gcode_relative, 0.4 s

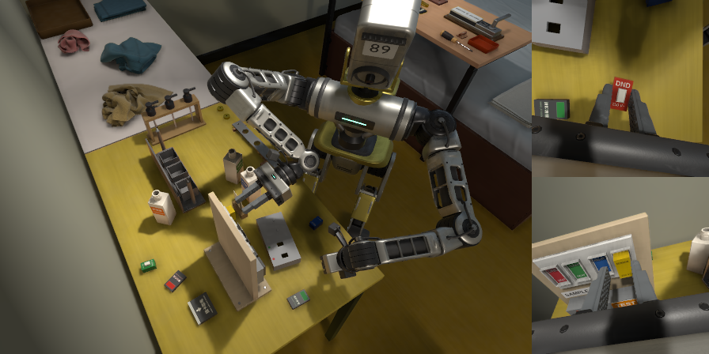R 473 -190 235, 81 -53 -26, -56 -83 -3, 29. L 455 73 59, -20 -31 -93, -64 76 -11, 23. Base. Camera 906 73 995, -56 -26 -79, -41 91 0

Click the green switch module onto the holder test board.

T1 G91 G1 X23.1 Y-18.2 Z53.0 A12.4 B10.3 C0.5 S51.8
T2 G91 G1 X8.0 Y-7.0 Z14.0 A-14.7 B-5.4 C6.4 S0.3
